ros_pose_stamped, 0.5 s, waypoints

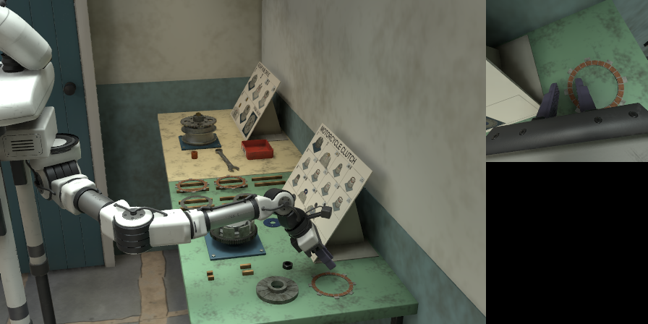R 935 -256 43, 61 -8 -79, -14 -99 0, 30. Base. Camera 483 -1480 848, 17 91 -38, 98 -18 -1
pose: {position: {x: 0.9353, y: -0.2561, z: 0.0427}, orientation: {x: 0.943, y: -0.066, z: 0.325, w: 0.021}}
gripper: {position: 0.0297}
base: {forward: 0.0000, left: 0.0000, turn_left: 0.000}

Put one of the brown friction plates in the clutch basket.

pose: {position: {x: 0.9360, y: -0.2543, z: 0.0155}, orientation: {x: 0.943, y: -0.063, z: 0.326, w: 0.016}}
base: {forward: 0.0001, left: 0.0002, turn_left: 0.000}
